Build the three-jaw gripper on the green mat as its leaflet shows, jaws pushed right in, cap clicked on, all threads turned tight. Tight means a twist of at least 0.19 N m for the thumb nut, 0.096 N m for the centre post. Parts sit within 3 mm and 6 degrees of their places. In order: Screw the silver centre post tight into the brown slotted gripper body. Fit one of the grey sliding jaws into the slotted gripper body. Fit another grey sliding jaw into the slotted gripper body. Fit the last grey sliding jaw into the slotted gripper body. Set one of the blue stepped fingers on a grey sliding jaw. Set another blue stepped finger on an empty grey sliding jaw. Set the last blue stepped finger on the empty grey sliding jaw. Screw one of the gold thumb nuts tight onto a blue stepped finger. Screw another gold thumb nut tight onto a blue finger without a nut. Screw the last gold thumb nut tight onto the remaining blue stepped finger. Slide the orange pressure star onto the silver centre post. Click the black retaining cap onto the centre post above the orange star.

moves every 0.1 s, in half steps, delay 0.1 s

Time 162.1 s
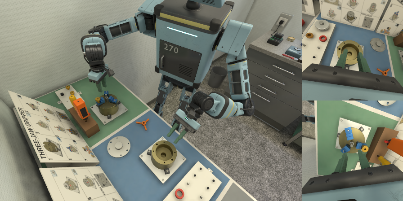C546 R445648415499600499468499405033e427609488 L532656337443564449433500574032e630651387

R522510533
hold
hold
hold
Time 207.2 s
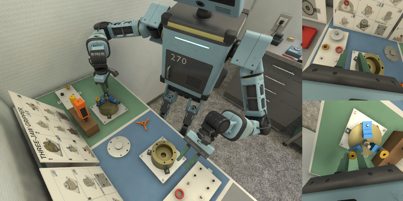C546 R443660422501600501487501401024e433608497 L540656310444565449433500574032e638651359

R500500500499500498509
hold
hold
R498496501
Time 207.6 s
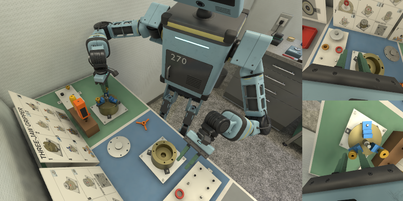C546 R443660422501600500487501401033e433608497 L540656310444565449433500574032e638651359

R490482503500496500500
R475472510500488500500
R448472519498476501500
R423482530498464501509
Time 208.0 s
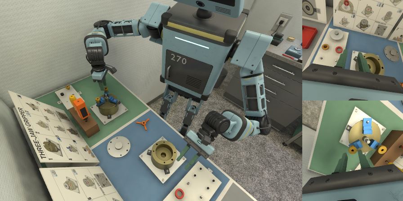C546 R440656423501600500493501400033e433606498 L540656310444565449433500574032e638651359

R403496536500454500500
R392510542500448500500
R388518543498444501500
R388522543500444503500
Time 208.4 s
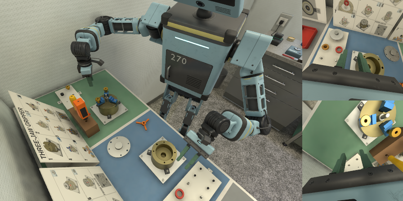C546 R419655431502600500527499404042e434602505 L540656310444565449433500574032e638651360

R388526543500444503500
R390532542500446503500
R394538541500446503500
R398542540501448502500
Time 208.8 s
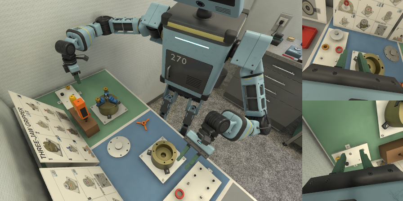C546 R395661440501600499563499422042e434602506 L540656310444565449433500574032e638651359

R404548538501452502500
R416552530500458503500
R438552523500468503500e495518460
R460546515500478503500
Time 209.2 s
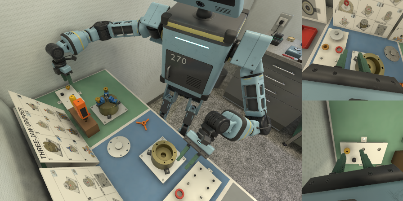C546 R375671447501600499585498447042e433607498 L540656310444565449433500574032e638651359

R477532506500488503500
R490522503501494502500
R497510500
hold
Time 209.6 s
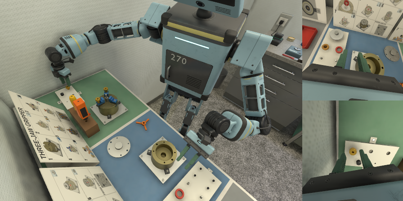C546 R371678449501600499589499455042e433610493 L540656310444565449433500574032e638651359

hold
R500500500
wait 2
R499518498501500502500
R497536497
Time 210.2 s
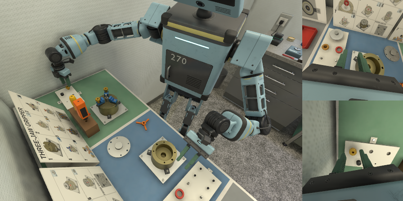C546 R371678449501600499589499454042e433610493 L540656310444565449433500574032e638651359

R499538496
R499526498
R500516500
hold
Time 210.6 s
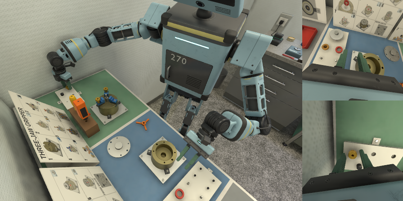C546 R371685448500600500589500454042e433613490 L540656310444565449433500574032e638651359

hold
R500500500500500500460
R500500500500500500460
R500500500500500500460
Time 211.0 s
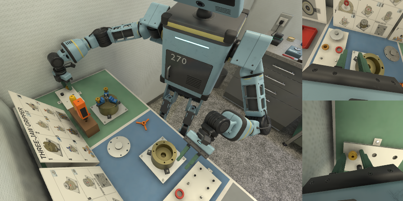C546 R371685448500600500589500454033e433613490 L540656310444565449433500574032e638651359

hold
hold
hold
R502480499500498500500
R506456498500494500500
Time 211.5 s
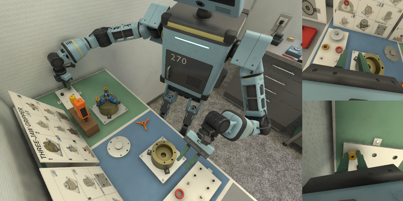C546 R371685448500600500589500455024e433613490 L540656310444565449433500574032e638651359

R516430492500480500500
R530416483502464499500
R545412476502446499500
R558420470499430498500
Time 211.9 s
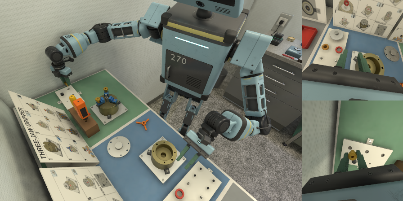C546 R374672446499600500595501468024e433608495 L540656310444565449433500574032e638651359

R567432465499420498500
R572444461502412499500
R573456460502410499500e500482510
R576464460500410497500
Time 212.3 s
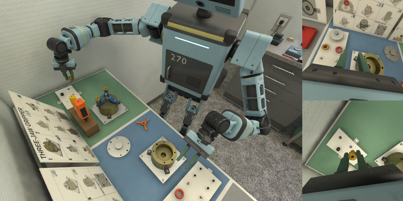C546 R388657440499600500597501525024e433603502 L540656310444565449433500574032e638651359

R577468462499410498500
R575476462500410500500
R575478462500410500500
R576482460502410499500
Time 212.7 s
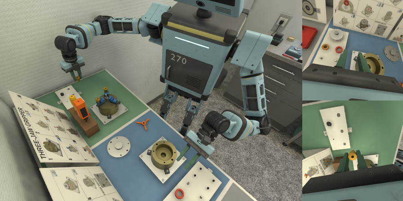C546 R404650432499600500560500580024e433601502 L540656310444565449433500574032e638651360

R575486462502410499500
R575488462500412497500
R576490463499410498500
R575494462500410500500e494504471
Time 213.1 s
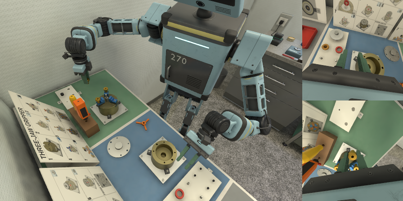C546 R421647424500600501497499600024e432602498 L540656310444565449433500574032e638651360

R575498462500410500500
R575500462500412500500
R576504463500410500500
R576510463502410499500
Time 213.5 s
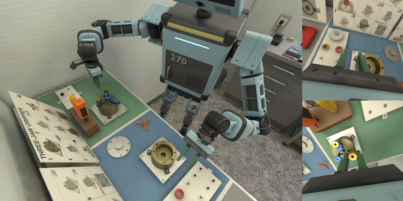C546 R439647415499600500429499571024e431605488 L540656310444565449433500574032e638652359

R572518464502416499500
R567524468499420498500
R556530474499434498500
R542530481500452500500
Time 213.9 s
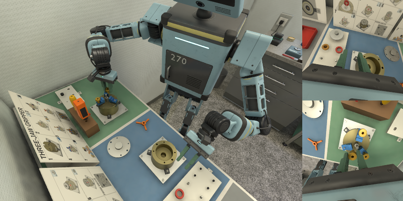C546 R453651407500600500401500517024e432609479 L540656310444565449433500574032e638652359

R527528488500468500500
R512518493500484500500
R505510496500494500500
hold
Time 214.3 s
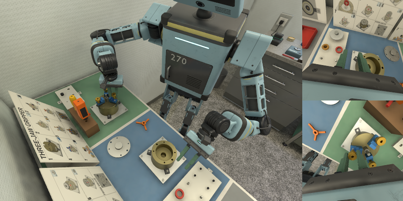C546 R458656405500600501400500497024e432611476 L540656310444565449433500574032e638652359

hold
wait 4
R498502501
R498504501
R498508501
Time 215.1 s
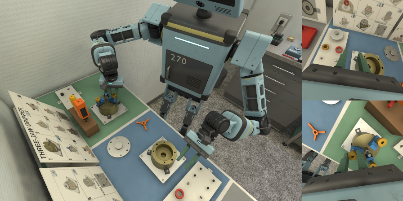C546 R458656405500600501400500496024e432612476 L540656310444565449433500574032e638652359

R497510503
R497510503
R498508501
R500508500
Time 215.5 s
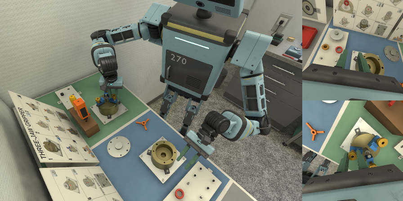C546 R458658405500600501400500496024e432612477 L540656310444565449433500574032e638652359

R500510500
R500510500
R500508500
R500500500500500500500
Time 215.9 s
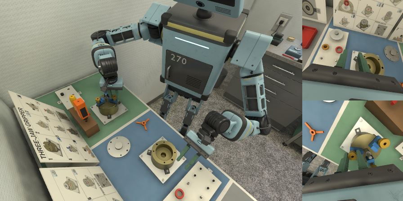C546 R458660405500600501400500496024e433613477 L540656310444565449433500574032e638651359

hold
hold
hold
hold
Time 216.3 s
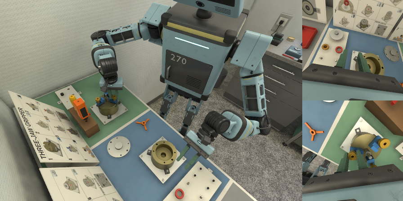C546 R458660405500600501400500496024e433613477 L540656310444565449433500574032e638652359

hold
R498500501500546500500
R498500501500592500500
R500500500500610500500
R500500500500614500500
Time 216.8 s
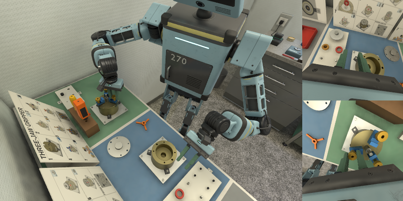C546 R458660405501600500404501528024e433614477 L540656310444565449433500574032e638652359

R500500500500614500500
R500500500502612499500
R500500500503612500500
R500500500503612500500e502504499
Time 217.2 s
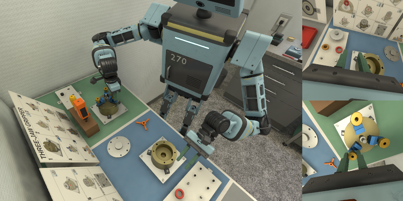C546 R458660405501600500457500590024e434616477 L540656310444565449433500574032e638652359

R500500503501614502500
R500500503502614499500
R500500503502612499500
R501500502503614500500
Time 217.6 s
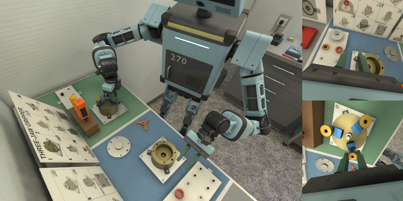C546 R458660405500600500538500592024e434618477 L540656310444565449433500574032e638651359

R501500502503612500500
R501500502502612499500
R501500502502612499500
R501500502502612499500
